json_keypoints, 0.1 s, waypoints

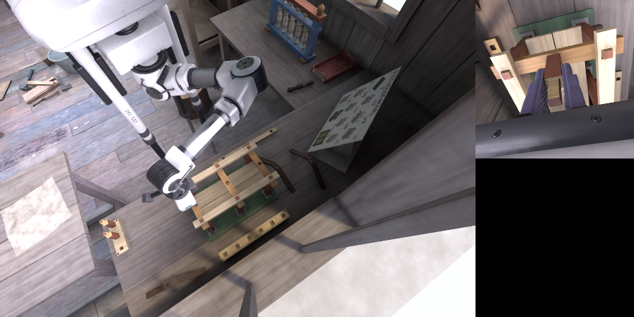R 620 -181 259, -1 1 -100, -99 17 1, 19. Base. Camera 895 -154 956, -36 25 -90, 66 75 -6
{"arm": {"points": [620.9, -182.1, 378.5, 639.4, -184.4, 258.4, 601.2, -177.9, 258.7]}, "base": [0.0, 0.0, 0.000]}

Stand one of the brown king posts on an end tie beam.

{"arm": {"points": [620.8, -181.1, 378.0, 647.8, -186.1, 258.0, 592.9, -176.2, 258.1]}, "base": [-0.1, 0.1, 0.000]}
